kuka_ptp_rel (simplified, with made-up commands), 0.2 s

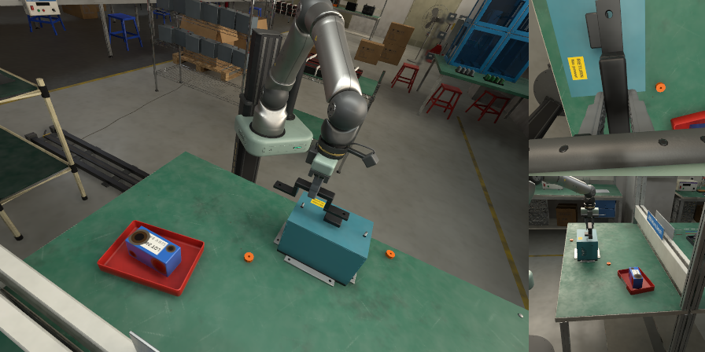R joints 11 27 -2 88 1 65 -55, 576 -117 241, 0 0 -100, 66 -75 0, 25. Torso joints 511. Base. Camera 949 -491 662, -67 39 -63, 37 91 17

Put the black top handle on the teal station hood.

PTP_REL {A1 -3.50, A2 2.86, A3 0.83, A4 -3.88, A5 -0.37, A6 1.00, A7 4.45}
GRIP(0.2)
